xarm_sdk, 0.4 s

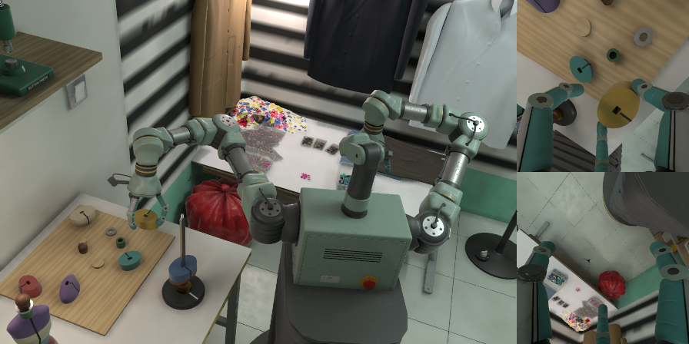R 380 -95 169, 0 0 -100, 0 100 0, 142, tips 0 -82 147, 71 41 147, -71 41 147. L 117 581 113, -27 7 -96, 77 62 -17, 81, tips 0 55 147, 35 -20 146, -42 -27 147. Base. Camera -988 294 1191, 79 -3 -62, 3 -100 8
right.set_servo_cartesian([380.2, -94.8, 169.3, -179.9, -0.1, -180.0])
right.set_gripper_position(850)
right.move_thumb(0.0, -81.8, 146.7)
right.move_index(70.7, 40.8, 146.7)
right.move_middle(-70.7, 40.8, 146.7)
left.set_servo_cartesian([117.2, 580.7, 113.1, -170.0, -12.9, 126.8])
left.set_gripper_position(483)
left.move_thumb(0.0, 55.1, 146.7)
left.move_index(34.7, -20.0, 146.0)
left.move_middle(-42.4, -26.5, 146.7)
base.move(0.0, 0.0, 0.0)

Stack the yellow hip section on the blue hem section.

right.set_servo_cartesian([380.3, -94.6, 169.5, -180.0, -0.1, -180.0])
left.set_servo_cartesian([99.0, 565.3, 167.7, -171.8, -9.7, 107.9])
left.set_gripper_position(388)
left.move_thumb(0.0, 49.1, 146.7)
left.move_index(36.5, -20.8, 146.3)
left.move_middle(-37.3, -17.9, 146.4)
base.move(0.1, 0.0, 0.0)
